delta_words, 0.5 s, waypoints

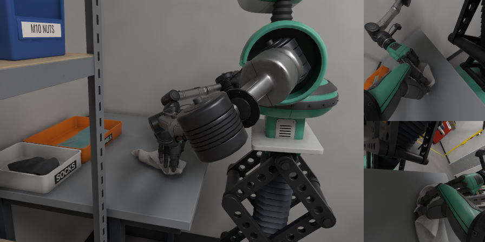R -7 449 1028, -18 98 -8, 45 1 -89, 0, tips 17 41 125, 23 54 125, 9 54 127, -13 46 121, -28 49 109. L -5 425 881, 1 100 6, -18 6 -98, 0, tips 18 -37 125, 22 -52 126, 6 -49 125, -12 -47 122, -27 -49 109. Base. Camera 470, 2 29 96, 100 -5 0

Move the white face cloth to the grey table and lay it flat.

R right 18 up 30 away 17 tipaway 2 cw 7 tipright 4t503538479i496481490m497486492r501497498l500500500 L right 0 tipaway 0t502461479i497524488m499510495l500499500 B500500500
